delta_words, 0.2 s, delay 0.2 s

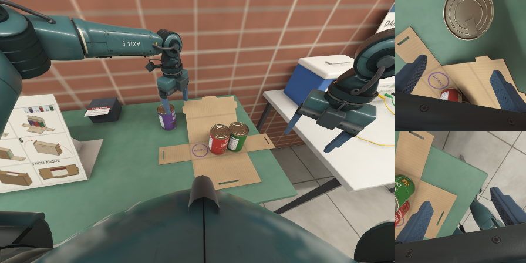R 301 286 233, 2 100 -1, 75 -2 -66, 87. L -81 327 441, 1 100 0, 57 0 82, 96. Base. Head 2 48. Camera 1286, 0 74 67, 100 0 0

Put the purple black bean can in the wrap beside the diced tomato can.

R right 0 L left 58 up 1 away 34 cw 5 B500500500 E499500
